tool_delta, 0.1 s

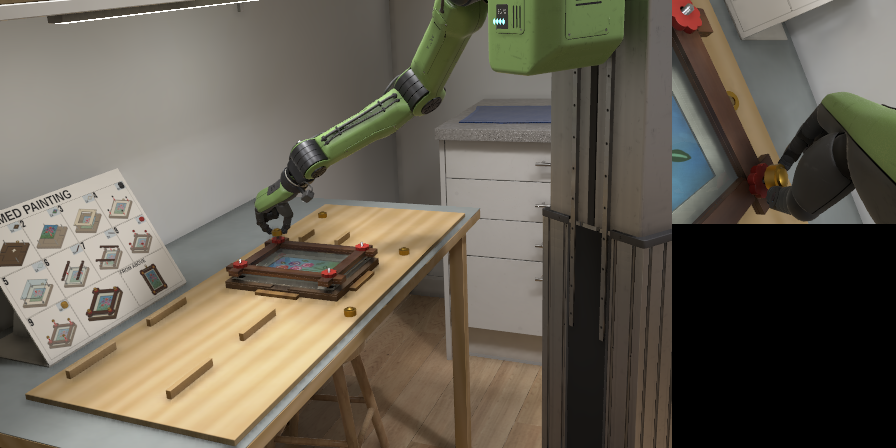R -180 562 1769, 5 90 44, -99 0 11, 8, tips 14 31 124, 15 64 125, 6 45 62, -10 43 56. Base. Camera 648, -2 30 95, 100 7 0

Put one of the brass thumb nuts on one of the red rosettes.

R502500501500500499492t503513497i502487496r500500500 B500500500
